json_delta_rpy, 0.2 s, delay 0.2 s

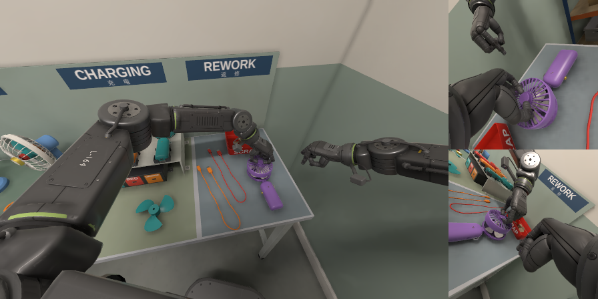R 524 -189 115, 18 27 -95, 52 79 32, 0, tips 18 37 68, 15 40 104, 5 36 62, -8 33 56, -19 33 50. L 532 -50 69, 0 0 -100, -4 100 0, 10, tips 15 -23 91, 15 -53 92, 5 -38 53, -9 -36 47, -18 -35 43. Base. Camera 134 13 530, 69 13 -71, 19 -98 0

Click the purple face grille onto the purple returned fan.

{"left": {"rotation": {"roll": 0.1, "pitch": 0.2, "yaw": 0.0}, "grip": 0.00, "thumb": {"thumb_x": 0.0, "thumb_y": 2.0, "thumb_z": 1.0}, "index": {"index_x": -0.5, "index_y": -2.0, "index_z": 1.5}}}
